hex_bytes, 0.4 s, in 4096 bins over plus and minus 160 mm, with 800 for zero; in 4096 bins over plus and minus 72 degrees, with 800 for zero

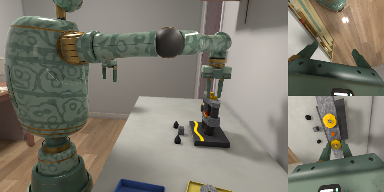R 299 215 829, 1 100 0, 99 -1 -11, 33. L -215 239 1283, 0 100 0, -67 0 75, 110. Base. Camera 422, 1 26 96, 100 -2 0

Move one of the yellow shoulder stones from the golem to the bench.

7F77FC64D800800800C2A800800800800800800000800800800
